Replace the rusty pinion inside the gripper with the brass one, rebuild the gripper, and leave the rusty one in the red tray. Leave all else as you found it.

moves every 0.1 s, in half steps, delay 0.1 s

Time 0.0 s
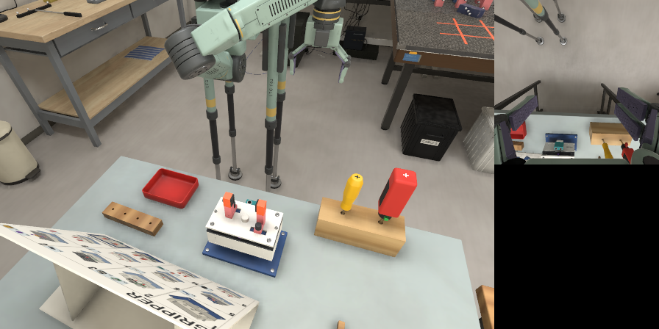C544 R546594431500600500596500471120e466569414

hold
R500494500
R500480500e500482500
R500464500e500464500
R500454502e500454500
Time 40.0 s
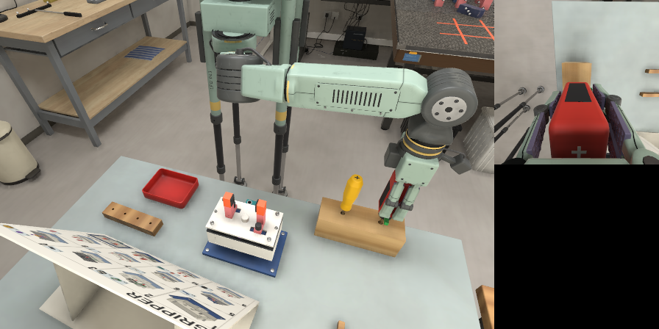C544 R574619342500600500467500406053e495569384

R500468500
R500438500
R500416500
R494402500
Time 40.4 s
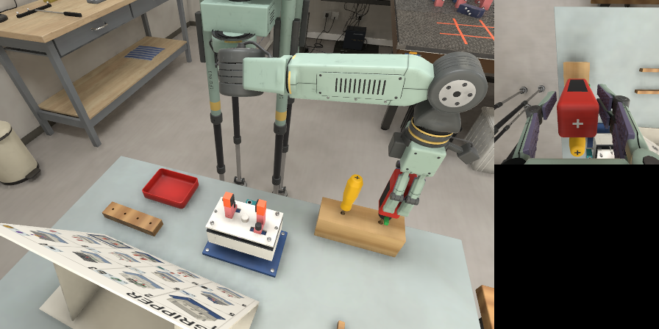C544 R574610342500600500467500406069e496567385

R486404501500500500536
R462424497
R436450496
R410480492
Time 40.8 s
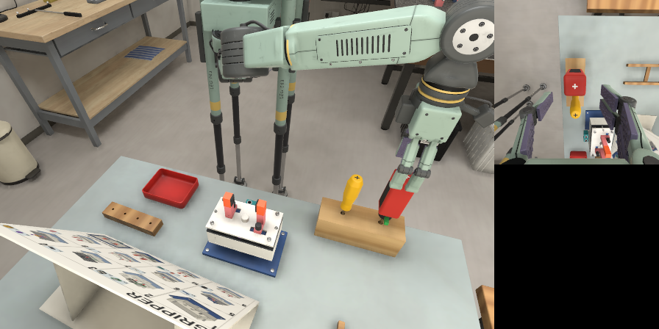C544 R569593342501600499467500406084e498559389

R398500493
R392514493
R392518495e405498516
R390520494e408500520
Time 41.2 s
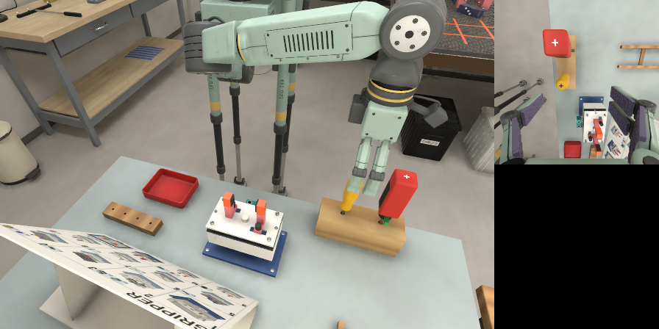C544 R551592341501600499467499406105e479557390

R392520495502500502500
R394522499
R392524501
R394524503
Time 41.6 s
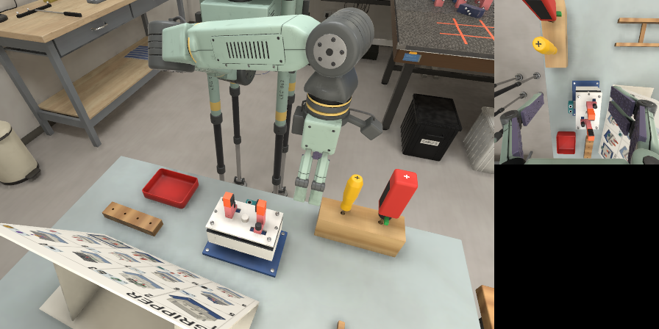C544 R526597340500600499467500405105e460558395

R394526503
R396526503
R404528503
R426532501
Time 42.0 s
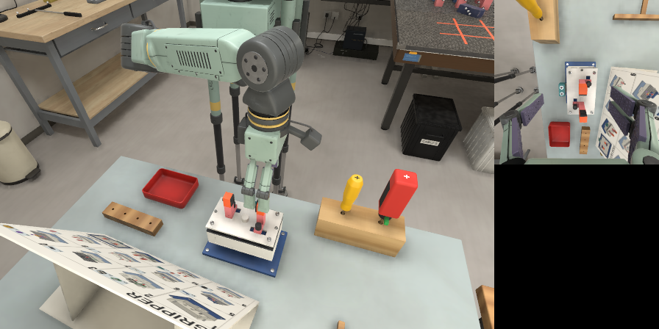C544 R504602340500600499467500406105e444561402

R454534499
R482528497
R498520496
R506510496
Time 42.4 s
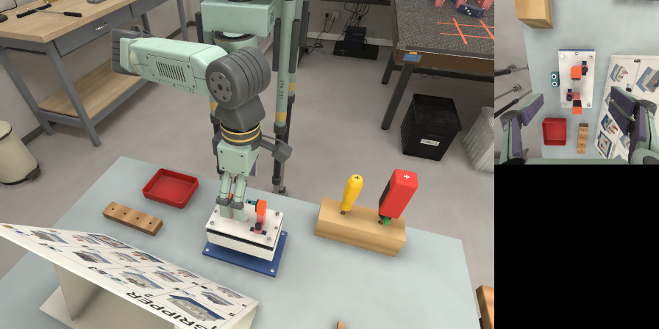C544 R496609340500600500467500406105e436565406

R504504498
hold
hold
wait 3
R500516500
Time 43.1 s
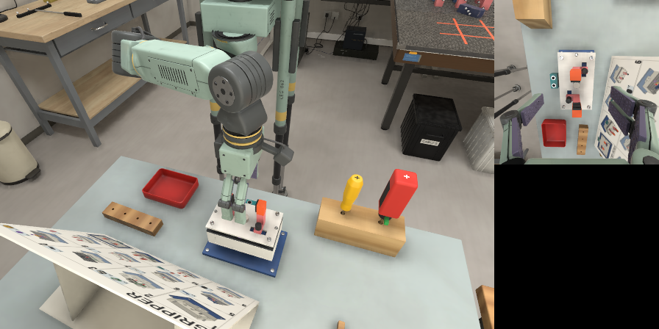C544 R496609340500600500467500406105e436565405

R500534500
R500558502
R498572500500500500490
R498574502
